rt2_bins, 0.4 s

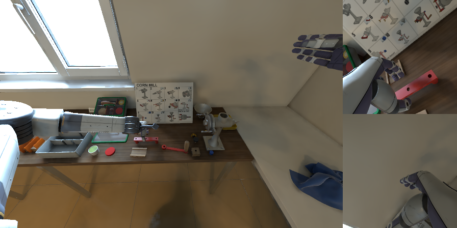R 483 -368 572, 64 77 -2, 77 -64 -4, 96, tips 15 -12 123, 21 106 124, 4 106 125, -13 107 122, -28 104 102. L 588 145 72, 0 0 -100, -100 2 0, 47, tips 15 -16 124, 24 -77 125, 6 -77 125, -10 -40 66, -22 -39 60. Head -2 40. Camera 135 -2 620, 76 -2 -64, -3 -100 0

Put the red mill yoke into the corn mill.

0 128 128 128 128 128 128 0 128 128 128 128 128 128 128 128 128 128 128 128 128 128 128 128 127 106 126 130 130 132 128 128 128 128 128 128 128 128 128 128 128 128 128 128 128 128 128
